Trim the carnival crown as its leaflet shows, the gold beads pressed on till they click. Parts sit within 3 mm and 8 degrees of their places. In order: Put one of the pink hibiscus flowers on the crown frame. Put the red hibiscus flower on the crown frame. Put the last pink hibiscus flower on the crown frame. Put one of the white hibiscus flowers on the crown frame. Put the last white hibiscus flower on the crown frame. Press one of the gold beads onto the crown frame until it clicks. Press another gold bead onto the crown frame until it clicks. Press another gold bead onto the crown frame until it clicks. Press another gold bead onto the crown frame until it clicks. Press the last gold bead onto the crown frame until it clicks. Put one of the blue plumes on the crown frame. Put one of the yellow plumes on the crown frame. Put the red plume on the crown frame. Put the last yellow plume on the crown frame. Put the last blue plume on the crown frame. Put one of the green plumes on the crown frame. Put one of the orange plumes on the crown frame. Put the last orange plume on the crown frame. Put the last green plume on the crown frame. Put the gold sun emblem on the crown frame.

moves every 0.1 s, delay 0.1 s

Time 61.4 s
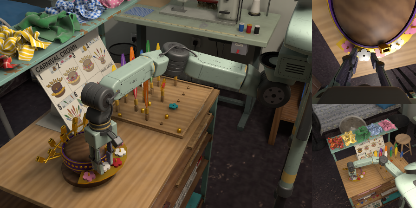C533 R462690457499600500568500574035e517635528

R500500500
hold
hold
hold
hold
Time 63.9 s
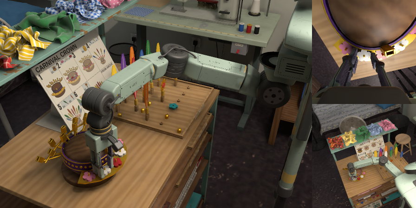C533 R462694457500600500568500574035e517637529

hold
R500500500500500500510
R500500500500500500505
hold
hold
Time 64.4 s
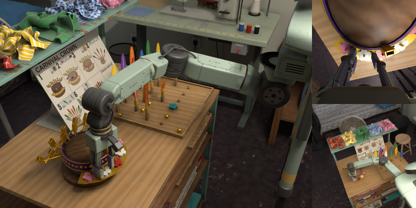C533 R462694457500600500568500574040e517637529

R500496500
R501488501
R506481503500501500500
R514477506
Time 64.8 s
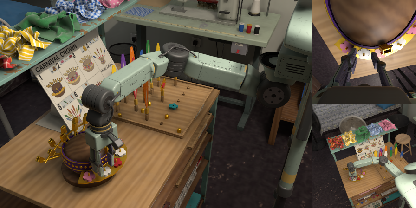C533 R463690457500600500568500573041e517635529

R523478512500503500500
R532481521500505499500
R537486530500507499500
R537494538500509499500
